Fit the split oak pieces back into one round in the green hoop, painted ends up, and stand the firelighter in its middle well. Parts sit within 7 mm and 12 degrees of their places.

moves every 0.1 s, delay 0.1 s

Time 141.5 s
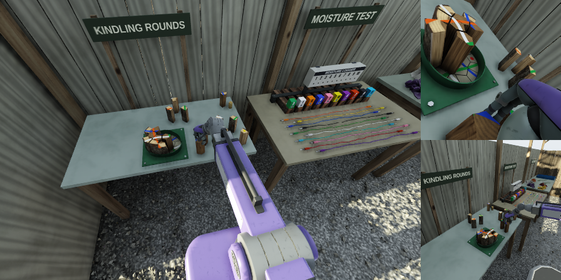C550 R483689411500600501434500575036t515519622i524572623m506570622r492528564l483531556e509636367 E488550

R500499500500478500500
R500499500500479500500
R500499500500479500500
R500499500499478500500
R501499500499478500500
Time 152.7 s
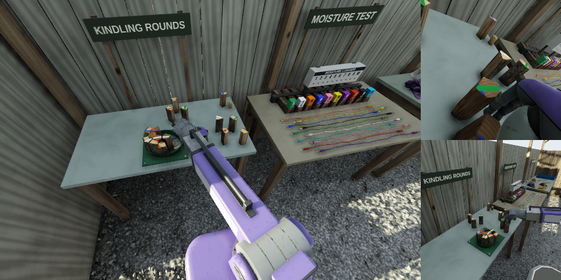C550 R481691412500600500565500576041t515517623i524573623m506574623r491531579l482532570e478637366 E488550

Rt501525494i499488498m500487497r500499496l501499498
R501499500t503537488i498483496m500481494l501499496
Rt504538485i497479494m499480493r500499496l502499496
Ri497478494m499480492r500499496l502500496
Rr500499496l502500496
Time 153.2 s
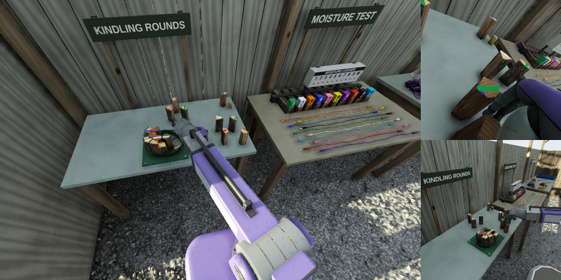C550 R481691412500600500565500576035t515520622i524569623m506571623r491530575l483531566e478637366 E488550

Rt504537485r500499496l501499496
Rr500499496l500499496
Rr500499496l500499497
R501497499r500499496l500500497
R501492499r500499496
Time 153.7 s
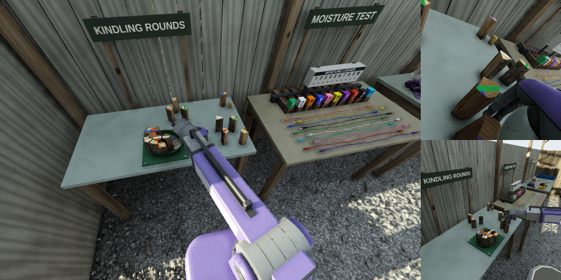C550 R481691412500600500565500576035t515520622i524569623m506571623r491529570l484530560e478637366 E488550

R501481499r500500496
R501468500
R501455500r500500497l500501499
R501446500
R501442500
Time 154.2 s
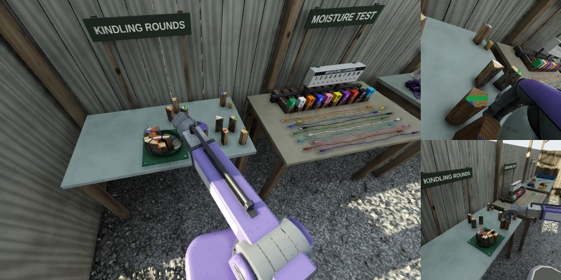C550 R481678412500600500565500576035t515520622i524569623m506571623r492528566l483531557e478629366 E488550

R500441500r500501497
R493449503500496500500
R483461507500491500500
R472478512500486500500
R463490516500482500500
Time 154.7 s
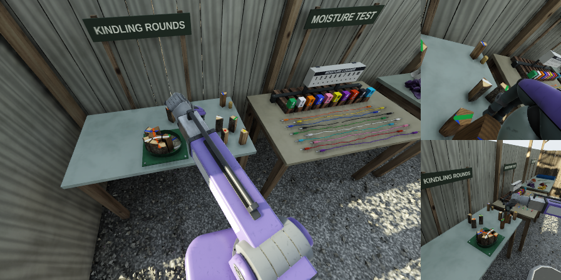C550 R477655414500600500560500580035t515520622i524569623m506571623r492529564l483531556e477609367 E488550

R458497517500480500500
R457499518500479500500
R456500518500478501500
R456500519500478501500
R456500519501478501500
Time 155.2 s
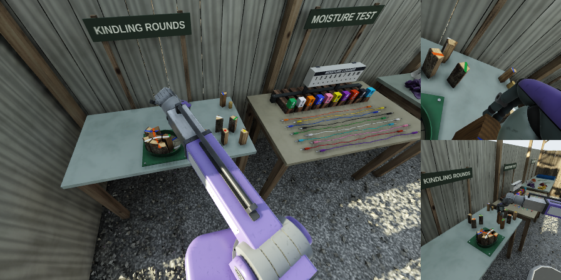C550 R457654422501600499531500595035t515520622i524569623m506571623r492529564l483531556e467607373 E488550

R456500519501478501500
R456500518501478501500
R456500518500478501500
R457500518500479501500
R459500518500479501500
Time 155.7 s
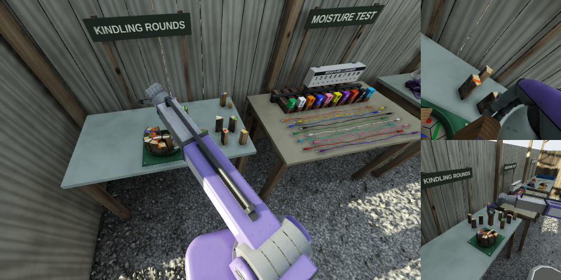C550 R437655431501600500496500600035t515520622i524569623m506571623r492529564l483531556e456607382 E488550

R466500514500483501500
R476499510500488501500
R486499505500493501500
hold
hold
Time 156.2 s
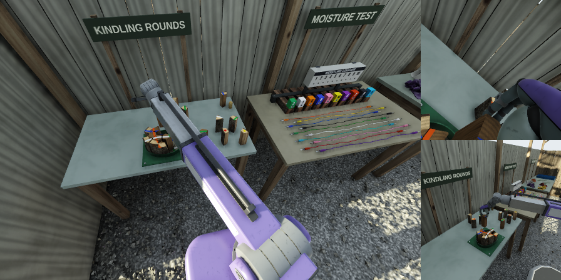C550 R424655437501600500475501597035t515520622i524569623m506571623r492529564l483531556e449607390 E488550

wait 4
R502498499
hold
hold
R501501499500502499500
R501505499500504499500
R501512499500504498500
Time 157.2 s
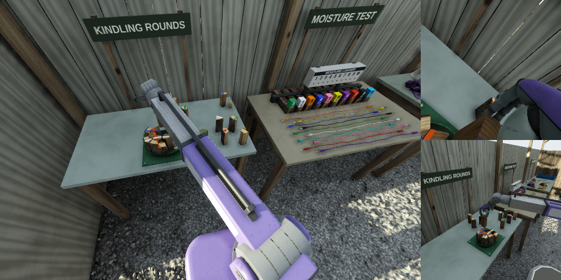C550 R424655437500600500475500597035t515520622i524569623m506571623r492529564l483531556e448607390 E488550

R501518499500503499500
R501522499
R501525499
R501526499
R501526499
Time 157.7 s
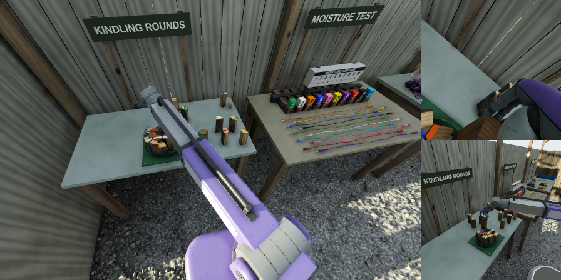C550 R424664437502600499479501598035t515520622i524569623m506571623r492529564l483531556e447615390 E488550

R500526497
R498526496
R498526495
R498525497
R500524498
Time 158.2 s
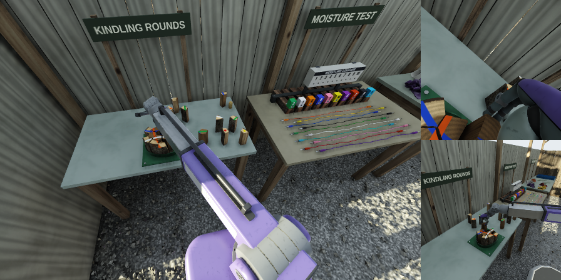C550 R423678436502600500479501598035t515520622i524569623m506571623r492529564l483531556e446626389 E488550

R501523499
R501519499
R501514499
R501508499
R502504499
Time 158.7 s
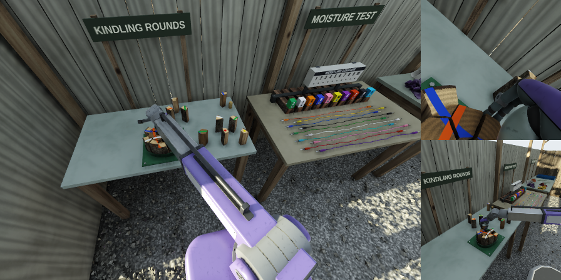C550 R422688435502600499479501598035t515520622i524569623m506571623r492529564l483531556e446635389 E488550

hold
hold
R501499500
hold
hold
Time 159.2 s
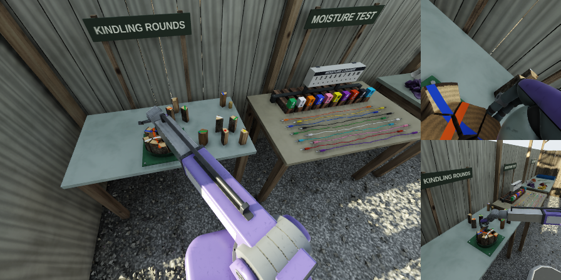C550 R422689435502600500479501598035t515520622i524569623m506571623r492529564l483531556e446636389 E488550

R501499499
Rt503535486i498480494
Rt501518496i499490498m500490497r500500499
Rt501500500i499500500m500501500r500501500l499500500
R501498499t501500500i500501500r499500500l499500500
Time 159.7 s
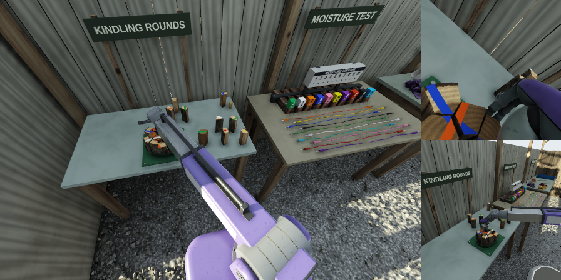C550 R422689435502600499479501598035t515520622i524569623m506571623r492529564l483531556e446636389 E488550

Rt500500499i500501500m500501500r500500499l501500500
Ri500501500m500501500r500499500l501500500
Rt500500499i500502500m500501500r500500501l501500501
Rt500497500i500506500m500505500r500500502l500500502
Rt500494500i500509500m500508500r500501505l500500505
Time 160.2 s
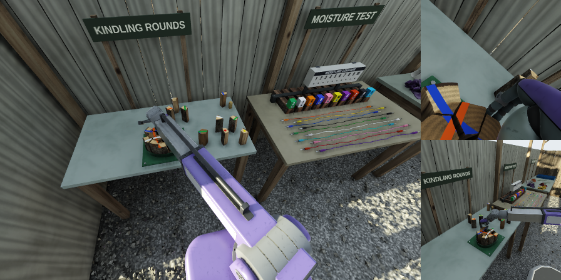C550 R422689435502600499479501598040t515517622i524572623m506574623r492529565l483531556e446636389 E488550

Ri500508500m500508500r500501506l500500506
Rt500498500m500504500l500501509
Rr500501503l500500505
R501497500t500501500r500501503l500500506
R501490500r499501503
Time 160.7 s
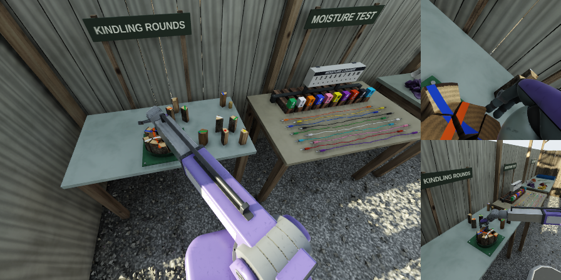C550 R422689435502600499479501598054t515513622i524581623m506582623r492530572l482531565e446636389 E488550

R502481499i500501500m500501500r499501503l500501502
R503472499r500501503l500501502
R508469501500501500500t500499500r500500502l500501502
R521476504500504500500l500501502
R536488507500507500500l500501502
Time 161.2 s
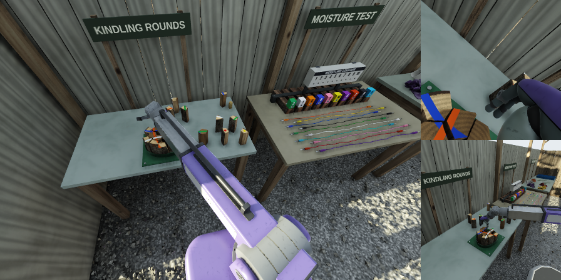C550 R423681436502600500480501598054t515513622i524582623m506583623r491531577l482532569e446629389 E488550

R550497509500510500500
R559499511500511500500
R562500512501512500500
R563500513501512500500
R562500513501512500500
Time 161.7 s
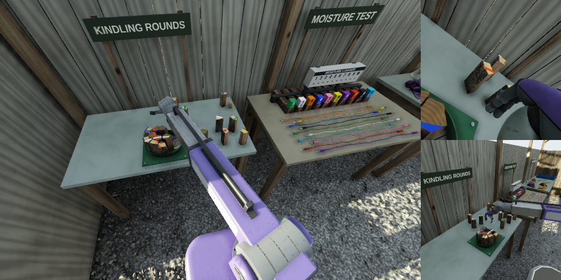C550 R445678440502600499494501600055t515513622i524582623m506583623r491531578l482533570e462627391 E488550

R563499513500512500500
R562499512500512500500
R563499512500512500500
R563500512500512500500
R562500512500512500500
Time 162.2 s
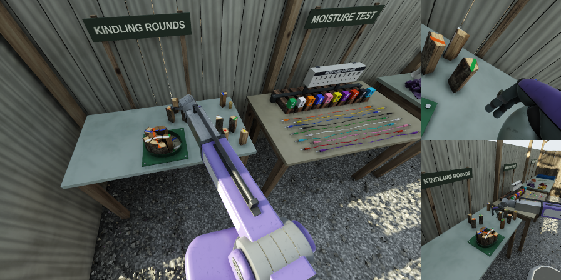C550 R474679446501600499514501599055t515513622i524582623m506583623r491531578l482533570e483627395 E488550

R562500512501512500500
R562499512501512500500
R562499512501512500500
R562499513500512500500
R563500513500512499500
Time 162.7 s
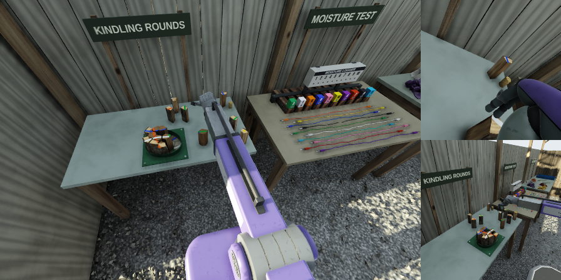C550 R502679452500600500532500595055t515513622i524582623m506583623r491531578l482533570e503627400 E488550

R563500513500512499500
R561500512501512499500
R556499511501511500500
R543499508501508500500
R529499505500506500500
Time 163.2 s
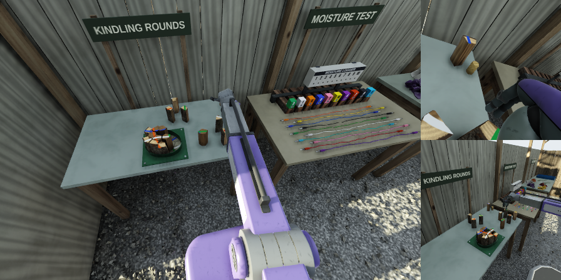C550 R531679458500600500550500587055t515513622i524582623m506583623r491531578l482533570e522628406 E488550

R514499502
R506499500
hold
hold
hold
hold
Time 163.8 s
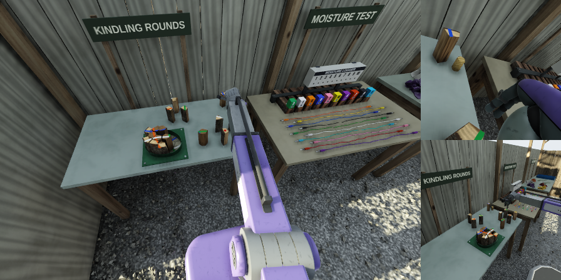C550 R538679459500600500554500584055t515513622i524582623m506583623r491531578l482533570e527628408 E488550

R500499499
R499499499
hold
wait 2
R501505499500499500500
R501511498500498500500t500501500m500498500
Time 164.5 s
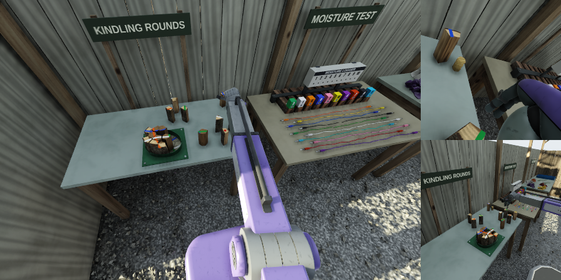C550 R538680459500600500554500584055t515513622i524582623m506583623r491531578l482533570e527628408 E488550

R501519498t500503500i500497500m500497500
R500523498t500507499i500498500m500496499r500500499l501500500
R500522499t500500501i500501500m500499500r500500499l501500501
R500515499t500501501i500499500m500496500r500500499
R501508499t500504501i500495500m500493501r499500500l500500501
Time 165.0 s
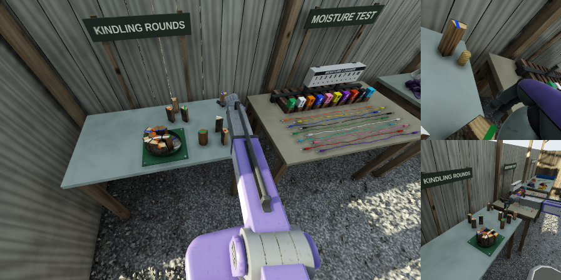C550 R538689459500600500553500585049t515516622i524581623m506579623r491531578l482532570e527635408 E488550

Rt500509500i500491500m500490500r500499500
Rt500510500i500491500m500490500r500500499
Rt500500499i500492500m500497500r500500499
Rt500495499i500492500m500500499
Rt501512497i499494499m500493498r500500499l501500499
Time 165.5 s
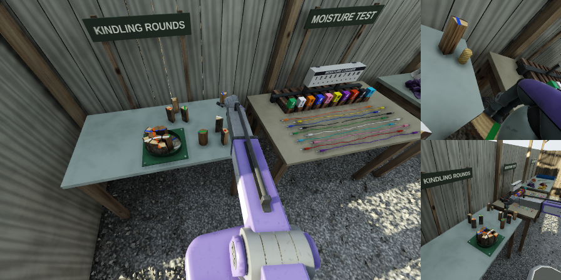C550 R538690459500600500553500585037t515519623i524570623m506571624r491531578l481532570e527637408 E488550

Rt502529491i499489497m500486495r500499496l501499497
Rt504541484i498484495m499481493l502499496
Rt504539484i498482495m499480492r500499496l502499496
Rr500499496l502500496
Rr500499496l502500496
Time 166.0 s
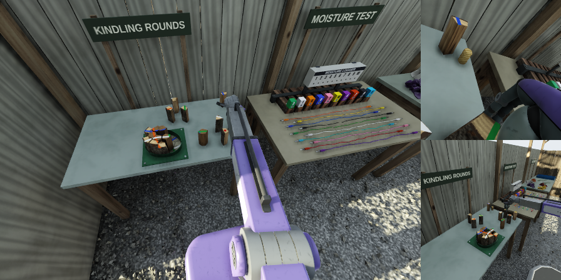C550 R538690459500600500553500585033t515521622i524569623m506570623r491530574l483531566e527637408 E488550

Rr500499496l501500496
Rr500499496l501499496
R500497499500499500500r500499496l500499496
R500492499500498500500r500499496l500500497
R500480499500494500500r500499496
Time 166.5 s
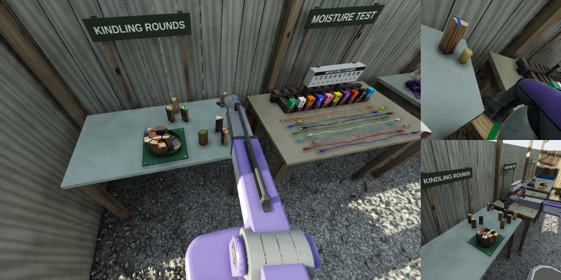C550 R538690459500600500552500585033t515521622i524569623m506570623r492529569l484530559e527637408 E488550

R501466499500490500500r500500496l500501499
R501453499500486500500
R501444499501483500500
R500440498501482500500r500500497
R499440497500481500500
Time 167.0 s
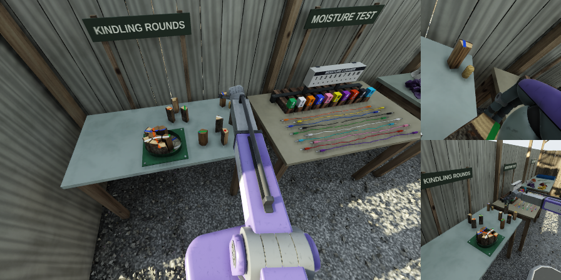C550 R538672459500600500535500594033t515521622i524569623m506570623r492528566l483531557e531624406 E488550

R490449493500481500500
R477462487500482501500
R463478480500483501500
R453490475500484500500
R447497472500484500500
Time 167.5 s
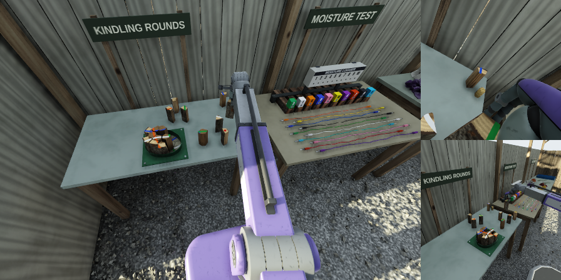C550 R528653454500600500506500600033t515521622i524569623m506570623r492528565l483531556e532606401 E488550

R444499470500484500500
R445500470499484501500
R444500470499484501500
R445500471500485501500
R445499471500485501500
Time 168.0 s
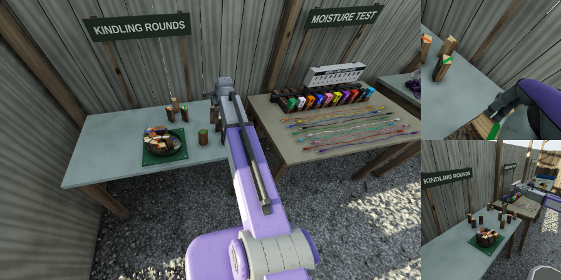C550 R502654441501600500480500598033t515521622i524569623m506570623r492528565l483531556e516606390 E488550

R445499471500485501500
R445500471499484501500t504537485m500479491r500501498
R446500471500484500500
R446500471500484500500
R445499471500484501500
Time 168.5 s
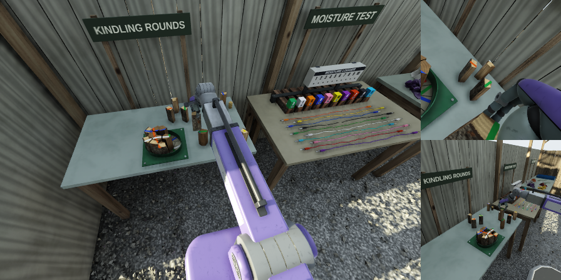C550 R476654428501600501457500590033t515521622i524568623m508570623r492529564l483531556e500607381 E488550

R445499471499484501500
R446499472499485501500
R446500472499485501500
R452500475500486501500
R462499479500489501500
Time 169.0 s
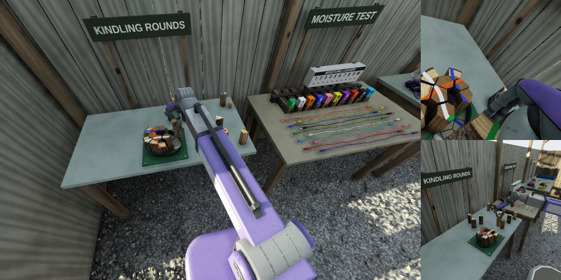C550 R450654415501600500436500576033t515521622i524568623m508570623r492529564l483531556e483607374 E488550

R477499486500493501500
R490499493
R498499498
hold
hold
